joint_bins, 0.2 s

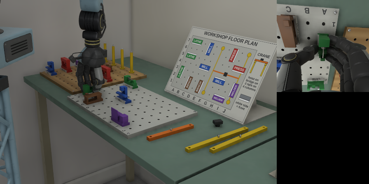R joints 31 45 9 130 -27 6 -50, 507 -159 29, 4 6 -100, 60 80 7, 18, tips 0 -23 175, 30 20 178, 0 19 178, -30 19 178. Torso joints 609. Camera -813 -743 539, 90 26 -35, 28 -96 0

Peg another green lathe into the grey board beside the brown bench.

128 128 128 128 128 128 128 33 128 124 129 128 132 129 128 130 128 128 132 128 128
